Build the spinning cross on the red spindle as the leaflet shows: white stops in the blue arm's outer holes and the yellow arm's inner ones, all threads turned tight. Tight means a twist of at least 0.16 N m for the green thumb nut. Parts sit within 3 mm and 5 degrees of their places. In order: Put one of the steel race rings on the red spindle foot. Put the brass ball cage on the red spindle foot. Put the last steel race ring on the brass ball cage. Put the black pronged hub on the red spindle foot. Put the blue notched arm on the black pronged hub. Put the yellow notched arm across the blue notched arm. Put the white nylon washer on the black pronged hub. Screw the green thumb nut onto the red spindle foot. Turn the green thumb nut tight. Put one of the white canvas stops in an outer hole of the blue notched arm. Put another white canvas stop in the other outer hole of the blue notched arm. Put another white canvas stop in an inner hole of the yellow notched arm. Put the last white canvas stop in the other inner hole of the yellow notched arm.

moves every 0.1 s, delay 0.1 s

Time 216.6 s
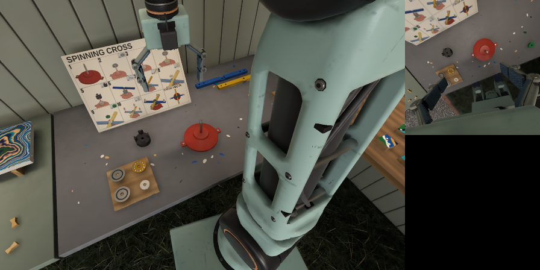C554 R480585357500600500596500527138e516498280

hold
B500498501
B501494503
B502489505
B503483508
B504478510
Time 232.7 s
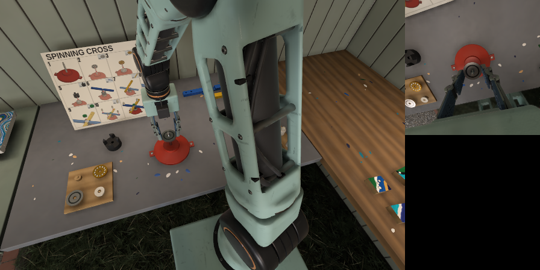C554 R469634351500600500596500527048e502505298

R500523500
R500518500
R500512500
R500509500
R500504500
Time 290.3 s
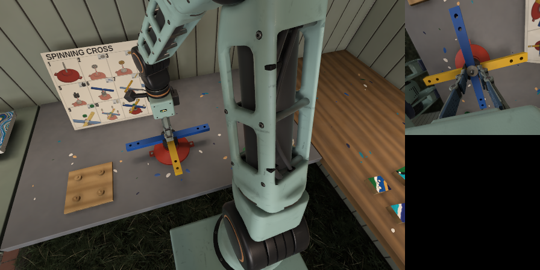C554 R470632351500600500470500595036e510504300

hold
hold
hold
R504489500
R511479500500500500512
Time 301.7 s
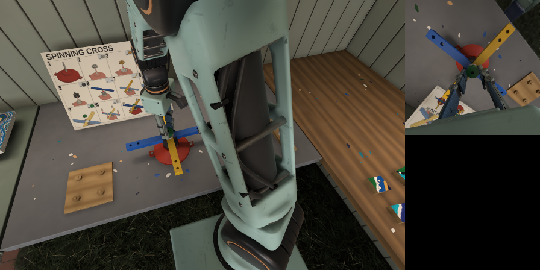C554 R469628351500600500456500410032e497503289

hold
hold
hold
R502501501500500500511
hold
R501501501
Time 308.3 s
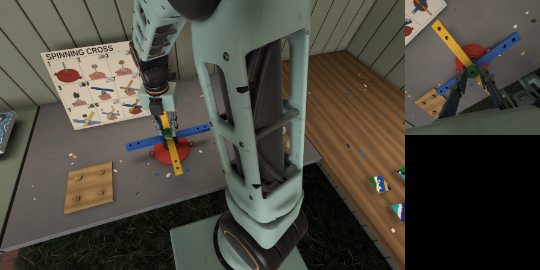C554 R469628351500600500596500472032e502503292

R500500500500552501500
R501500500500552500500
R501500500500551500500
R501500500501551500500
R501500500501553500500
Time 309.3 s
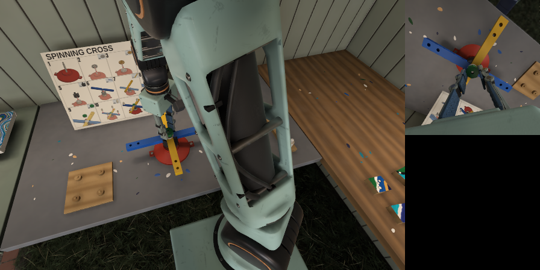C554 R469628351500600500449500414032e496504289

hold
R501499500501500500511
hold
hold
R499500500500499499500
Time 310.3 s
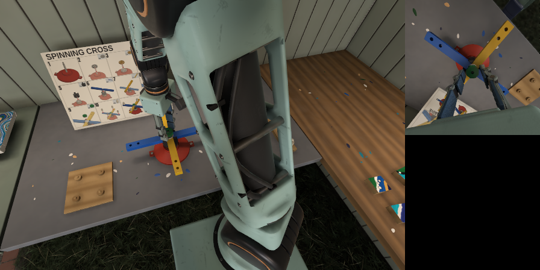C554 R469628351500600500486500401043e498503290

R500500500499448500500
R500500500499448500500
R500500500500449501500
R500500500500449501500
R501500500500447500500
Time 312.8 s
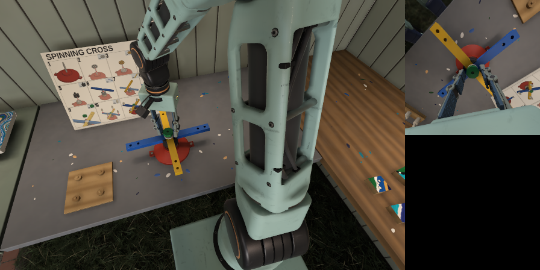C554 R470629351500600500400500494043e513503300

R500500500500489500500
R500500500
R500500500500501500479
hold
hold
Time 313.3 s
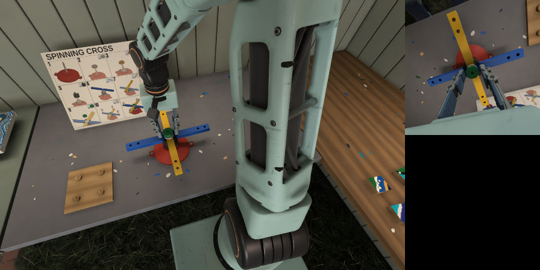C554 R470629351500600500403500477040e514503300

hold
hold
hold
R500500500500503500500
R500500500500521500500
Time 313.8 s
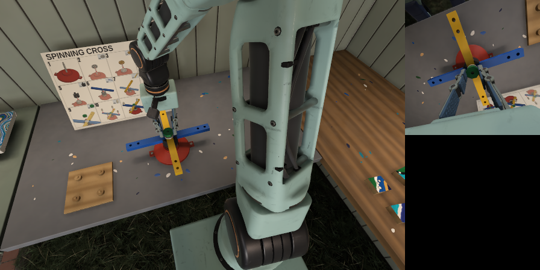C554 R470629351500600500403500478032e514503300

R500500500500541500500
R500500500500550500500
R500500500500551499500
R500500500500552499500
R500500500500552499500
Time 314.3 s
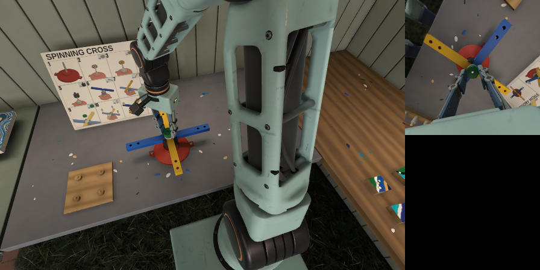C554 R470628351500600500416500555032e511503298

R500500500500551499500
R501500500500552499500
R501500500499551499500
R501500500499552499500
R500500500499552499500
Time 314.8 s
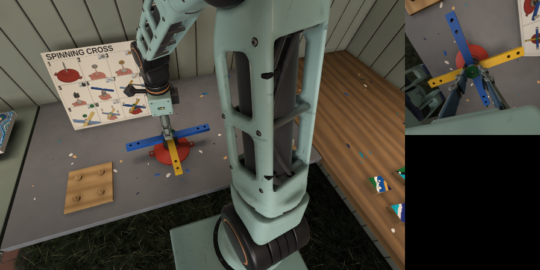C554 R470628351499600500499500600032e508503296

R500500500499552499500
R500500500499551499500
R500500500499552499500
R500500500499552500500
R500500499499551500500
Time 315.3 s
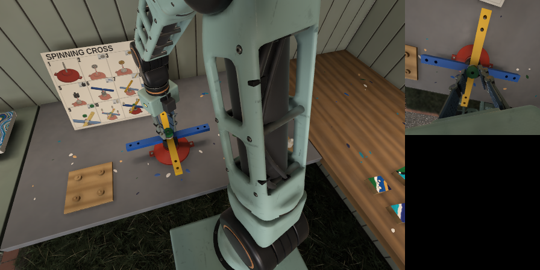C554 R469629351500600501583500556032e505503294

R500500499499551500500
R500500499499552500500
R500500499499552500500
R500500499499552500500
R500500499500552500500
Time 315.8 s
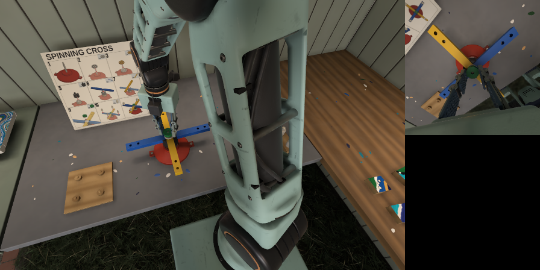C554 R469629351500600501593500463032e502503292

R500500499500552500500
R500500500500552500500
R500500500500552500500
R499500500500552500500
R499500500500552500500
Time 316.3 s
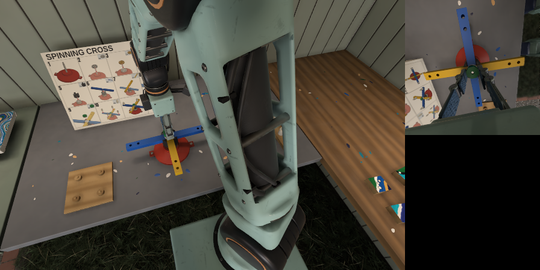C554 R469629351500600500511500401032e498503290

R499500500500552500500
R499500500500548500500
R499500500501529500500
R499500500500511500500
hold
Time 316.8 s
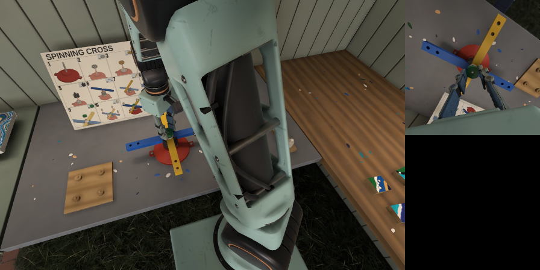C554 R469629351500600500448500415032e496504289

hold
R499500500500499500511
hold
R500500500
hold
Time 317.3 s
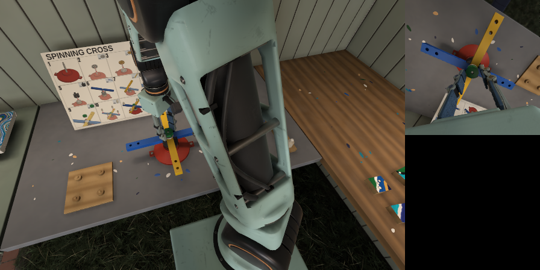C554 R469629351500600500448500415043e496504289

R501500500500496500500
R501500500500478500500
R501500500500459500500
R501500500500450500500
R500500500500448500500
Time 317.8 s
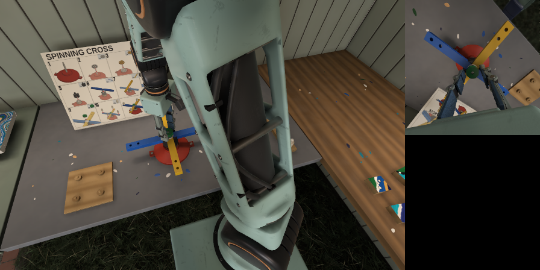C554 R470629351500600500487500401043e498503290

R500500500500448500500
R500500500499449500500
R500500500499448500500
R500500500500449501500
R500500500500449501500
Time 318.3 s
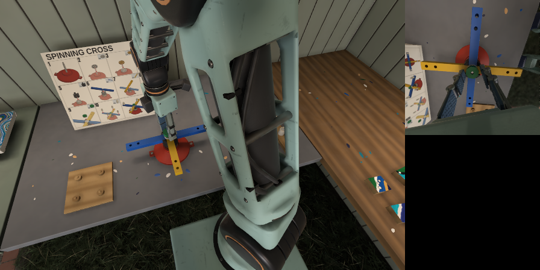C554 R470629351500600500575500434043e502503292

R500500500500448500500
R500500501500448500500
R500500500499448500500
R500500500500449500500
R500500500500449500500
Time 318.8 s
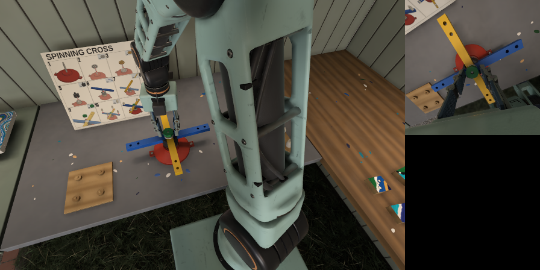C554 R470629351500600500596500526043e505503294

R500500500500449500500
R500500500500449501500e502500502
R500500500499448500500
R500500500500448500500
R500500500500449500500
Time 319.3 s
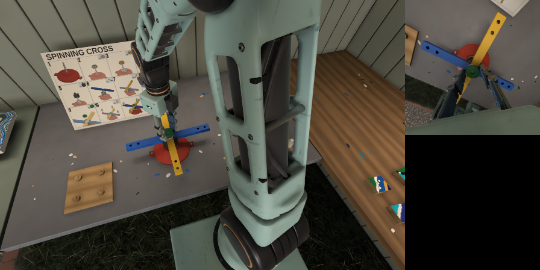C554 R470629351500600500532500595043e507503296

R500500500500449500500
R500500500500448501500
R500500500500448501500
R500500500500448500500
R500500500500448500500
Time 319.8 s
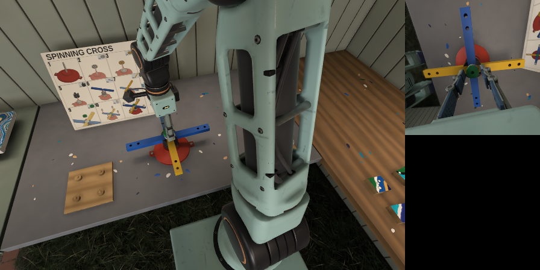C554 R470629351500600500439500579043e510503298

R500500500500448500500
R500500500500448500500
R500500500500449501500
R500500500500452501500
R500500500500471500500
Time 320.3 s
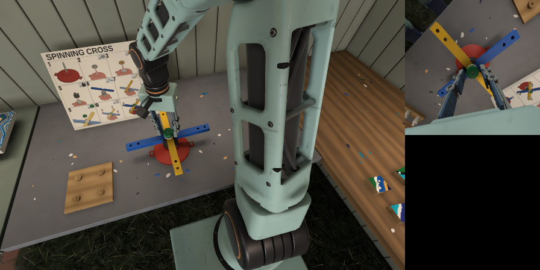C554 R470629351500600500400500494043e514503301

R500500500500490500500
hold
R500500500500500500479
R500500500
hold
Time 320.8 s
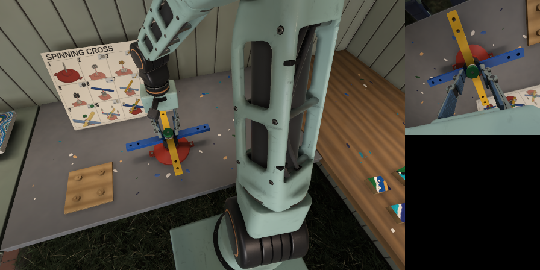C554 R470629351500600500403500476037e514504301

hold
hold
hold
R500500500500504500500
R500500500500522500500
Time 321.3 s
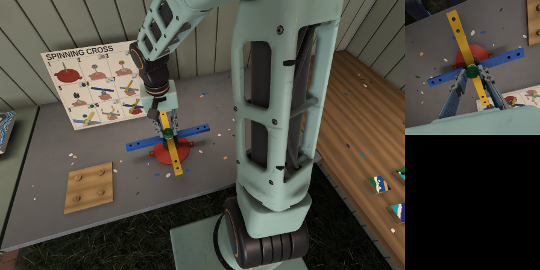C554 R470629351500600500403500477032e514504301

R500500500500541500500
R500500500500550500500
R500500500500551499500
R500500500500552499500
R500500500500552500500
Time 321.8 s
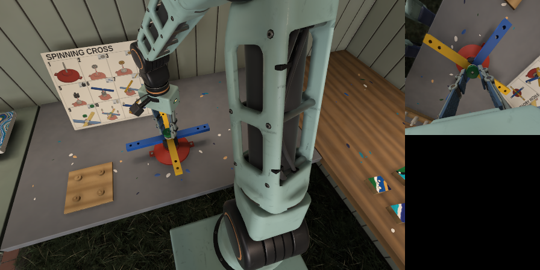C554 R470629351500600500416500555032e511503299

R500500500500551499500
R500500500499552499500
R500500500499552499500
R501500500499551499500
R501500500499552499500
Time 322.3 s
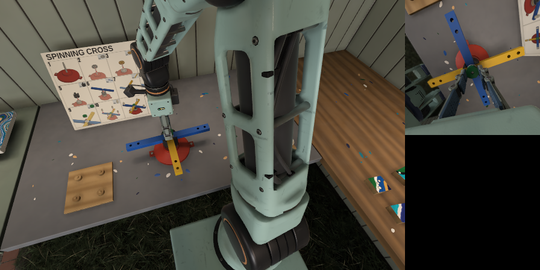C554 R470629351500600500499500600032e508503296

R501500500499552499500
R500500500499552500500
R500500499499552500500
R501500500499552500500
R501500500499553500500
